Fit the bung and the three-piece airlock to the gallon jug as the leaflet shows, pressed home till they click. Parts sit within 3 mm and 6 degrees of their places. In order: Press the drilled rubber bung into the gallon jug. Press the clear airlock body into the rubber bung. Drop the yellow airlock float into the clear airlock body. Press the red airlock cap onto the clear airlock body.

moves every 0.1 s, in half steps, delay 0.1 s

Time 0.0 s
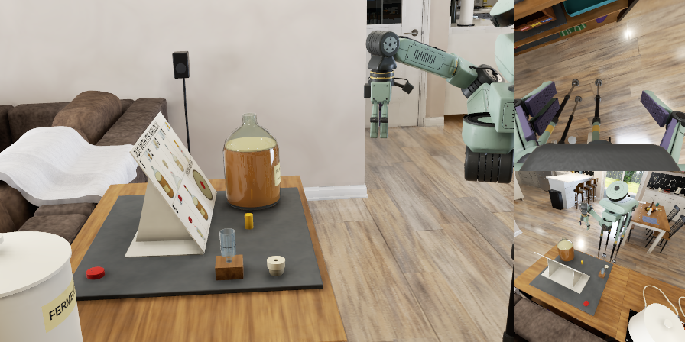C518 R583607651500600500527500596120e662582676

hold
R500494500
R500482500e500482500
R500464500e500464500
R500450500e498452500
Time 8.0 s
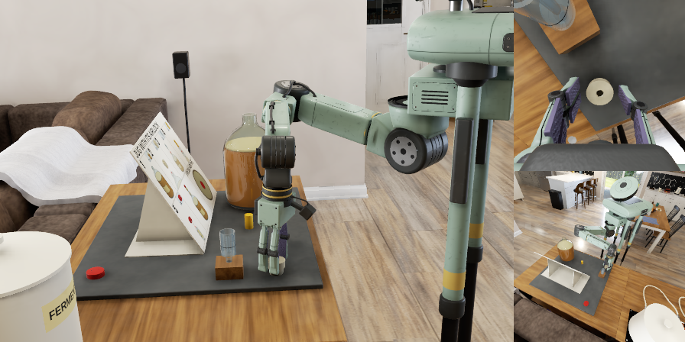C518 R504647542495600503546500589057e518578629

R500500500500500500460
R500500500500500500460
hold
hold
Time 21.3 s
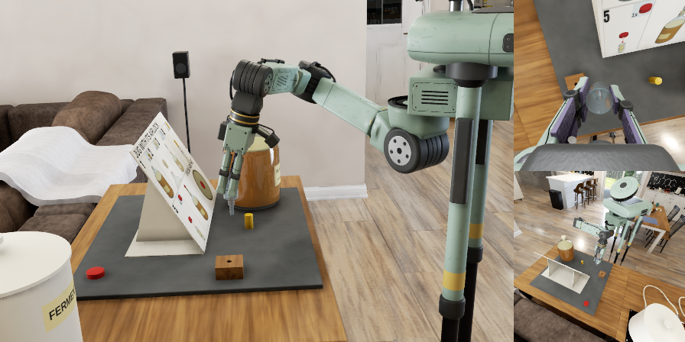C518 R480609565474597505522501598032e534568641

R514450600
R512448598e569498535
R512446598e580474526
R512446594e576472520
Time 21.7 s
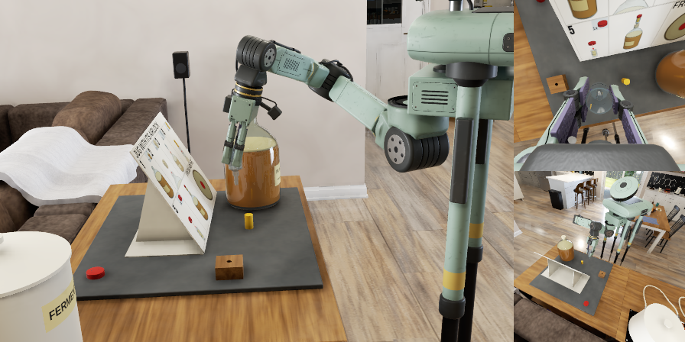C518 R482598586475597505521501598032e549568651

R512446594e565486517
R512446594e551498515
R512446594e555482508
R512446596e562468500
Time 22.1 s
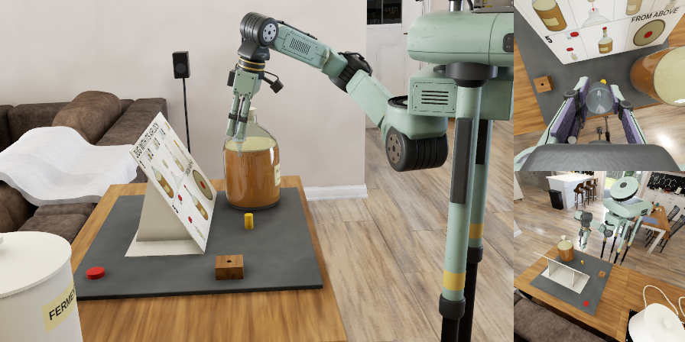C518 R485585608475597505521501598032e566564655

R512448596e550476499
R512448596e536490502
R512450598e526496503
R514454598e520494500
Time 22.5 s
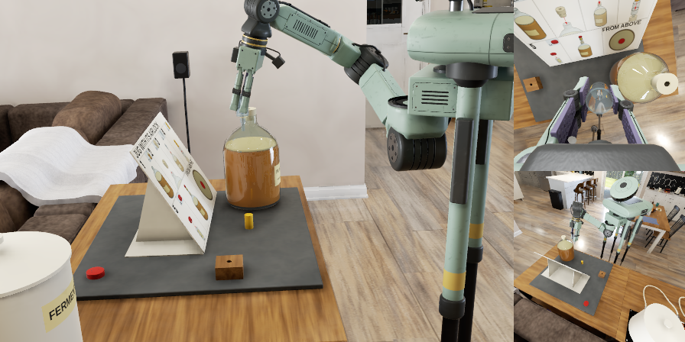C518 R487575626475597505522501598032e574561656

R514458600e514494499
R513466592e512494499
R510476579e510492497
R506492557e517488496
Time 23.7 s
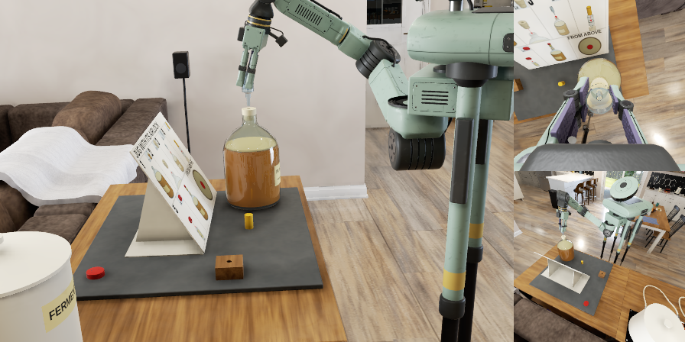C518 R491567655475597506522500598032e581559655

R500526500
R500526500
R500524500
R500524500
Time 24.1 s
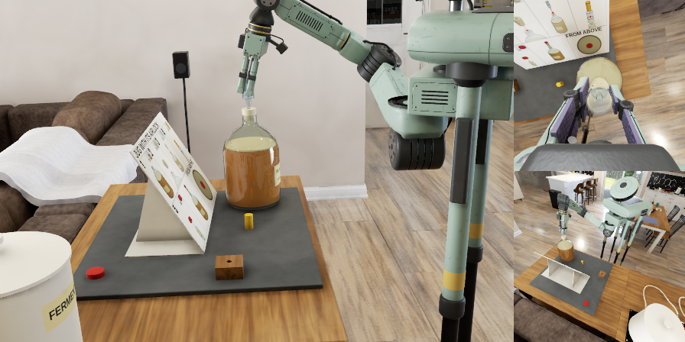C518 R491572655475597506522500598032e582561657

R500526500
R500526500e510512505
R498528502e508508503
hold
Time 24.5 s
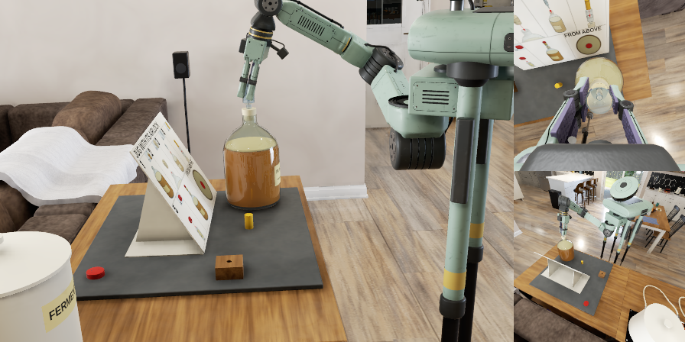C518 R491574655473596507522499598032e584563657

hold
hold
R498510502
R498498502
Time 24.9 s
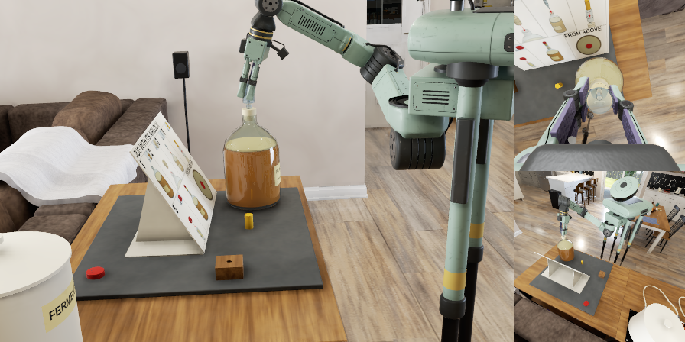C518 R491574655474596506522500598032e584563657

R498494500
hold
hold
R500494500500498500520
hold
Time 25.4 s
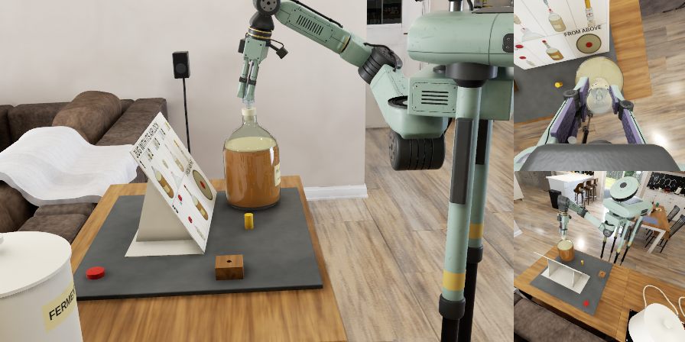C518 R491574655475597506522500598032e583562657

hold
hold
hold
hold
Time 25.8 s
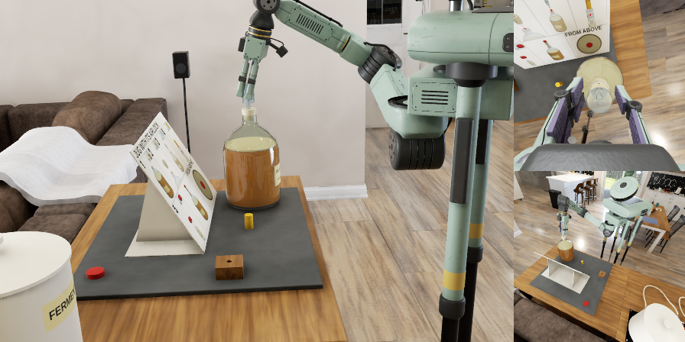C518 R491574655475597506521500598052e583562657

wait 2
R513488495
R527478489
R540482478
R543502468500502502500e542504500
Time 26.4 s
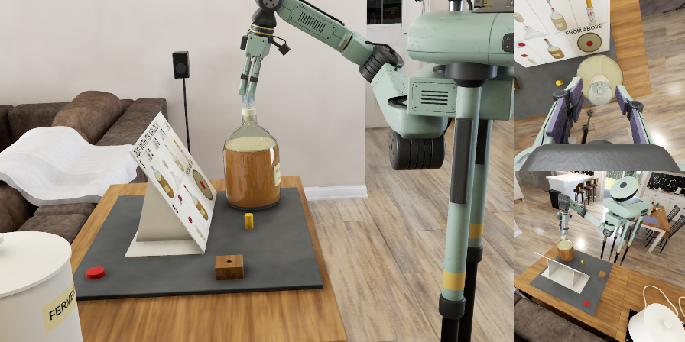C518 R493571654475597506521500598052e584561657

R541534456e548518505
R536560445500502500494e543530508
R523578434e533538511
R512582427498502500500e519534510
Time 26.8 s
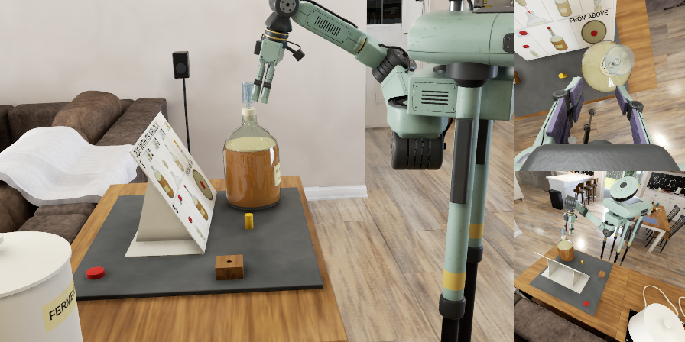C518 R502577646474596507523499597052e594565658

R498580421498502502500e503526508
R491578417e489520507
R482580418500498502500e475518507
R478584425e467520509
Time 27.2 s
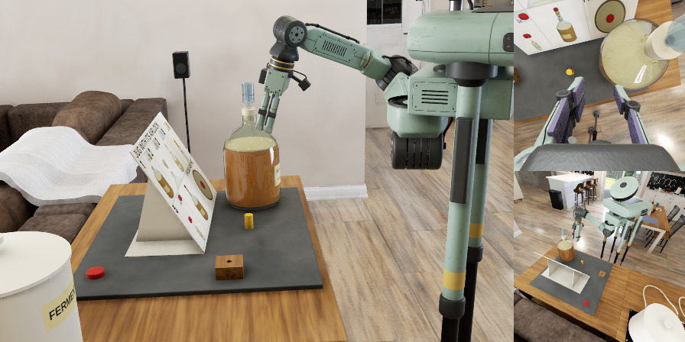C518 R503594629473596507524500597046e595570660

R475586435500498502500e463520508
R472594439e459526510
R470594445498498504500e455530507
R467596448e453530507
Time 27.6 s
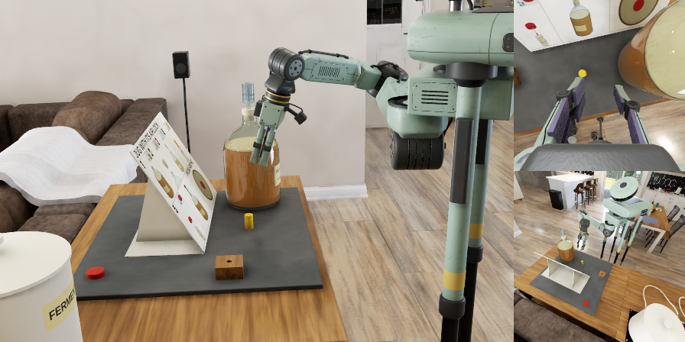C518 R498612615472596508523499597046e587574661

R468590460500498502500
R472580475
R479562488500498502500
R484544496
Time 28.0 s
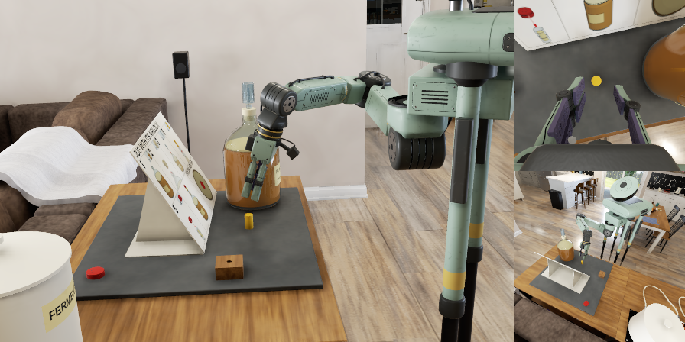C518 R492631606471595507522500598046e577580662

R492522499
hold
hold
hold
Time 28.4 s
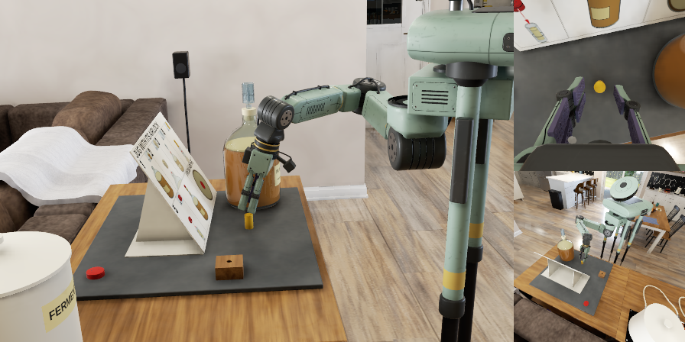C518 R490637606470595506521500598046e575584662

hold
R496516502
R492530503e494508499
R490532503
R492524501
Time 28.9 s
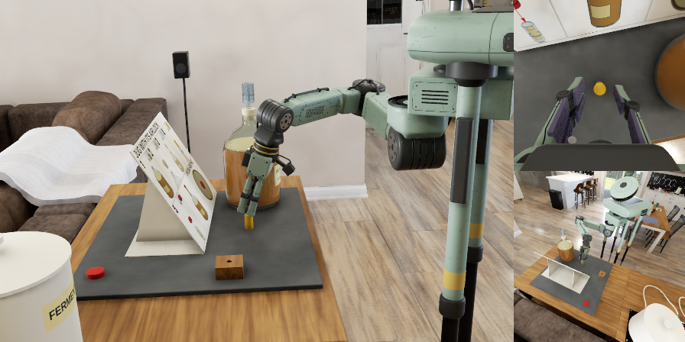C518 R489640606470595506521500598046e575585662

R496516500
R498506500
hold
R500500500500500500460
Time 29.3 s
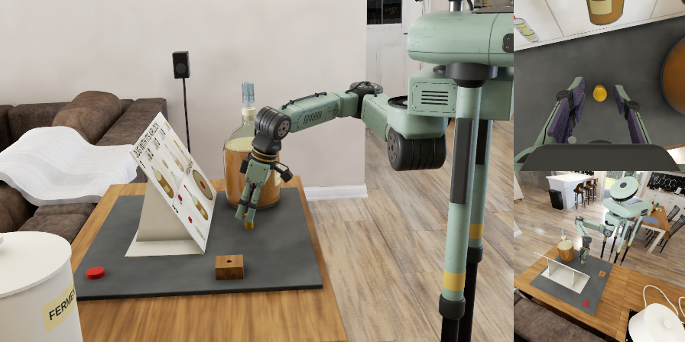C518 R488644606470595506521500598046e574586662

R500500500500500500460
R500500500500500500460
R500500500500500500460
R500500500500500500465
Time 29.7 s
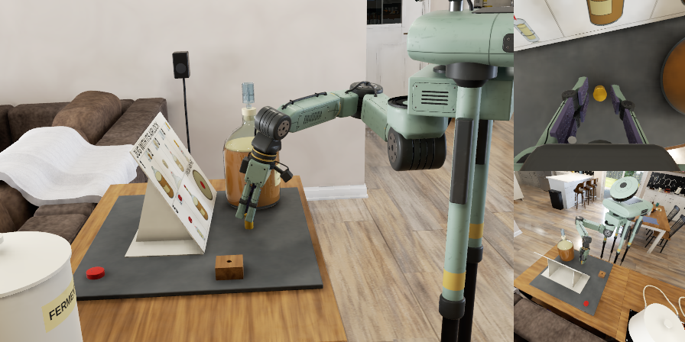C518 R488644606470595506521500598027e574586662

hold
hold
hold
hold
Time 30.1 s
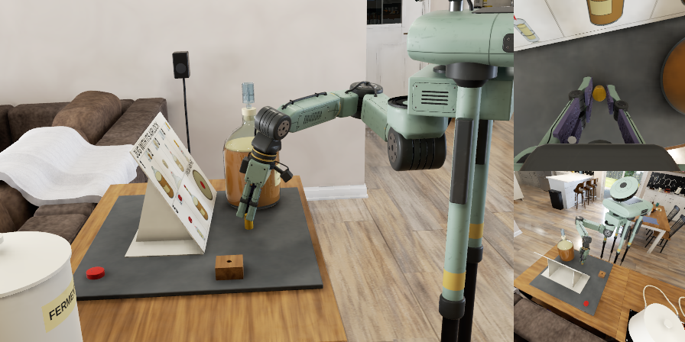C518 R488644606470595506521500598021e574586662

hold
hold
hold
R500482502
R500460504
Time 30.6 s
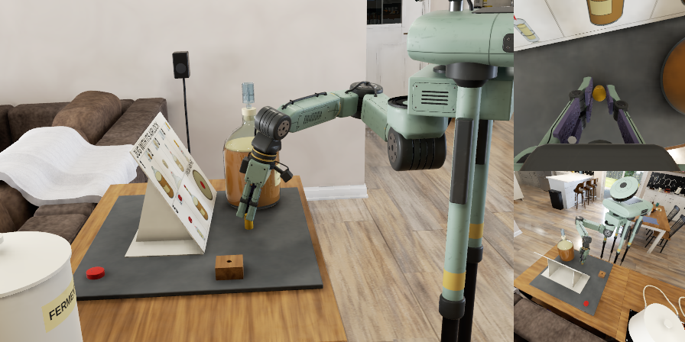C518 R488644606470595506521500598021e574586662

R501434512
R502418520e517460496
R503406532e523456494
R502400540e527458495
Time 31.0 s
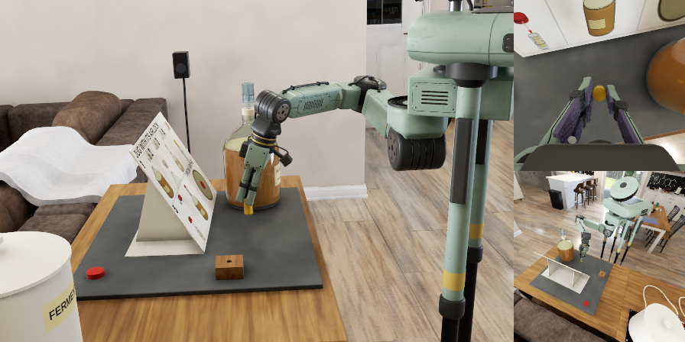C518 R488629609470595506521500598021e577579661

R501402544e523466494
R501400550e519464492
R501402552e517466492
R501400552e513466491
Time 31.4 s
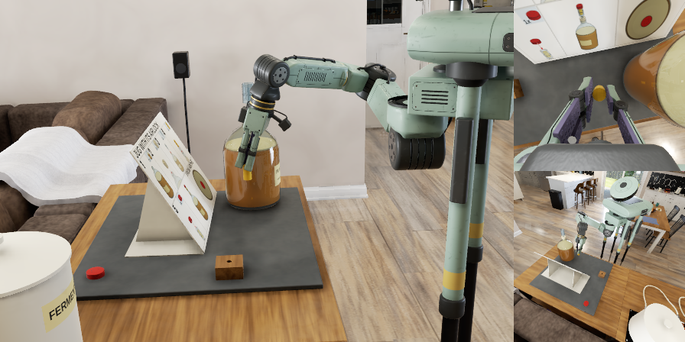C518 R488611617470595506521500598021e581573661

R503402551e507464489
R503402549e503464488
R501402548e499462486
R499402546e494458483
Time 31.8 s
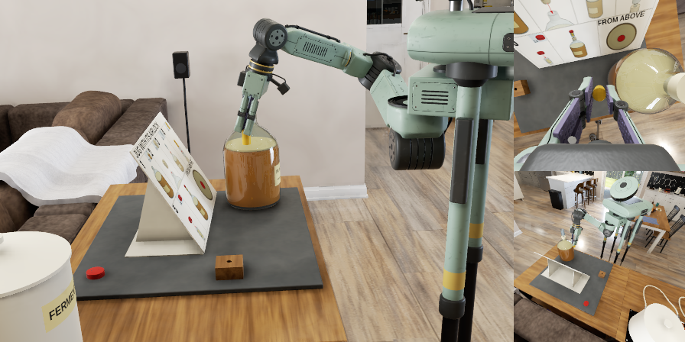C518 R489589628470595506521501598021e583566658

R499402544e490454481
R501402546
R503404549
R503412553
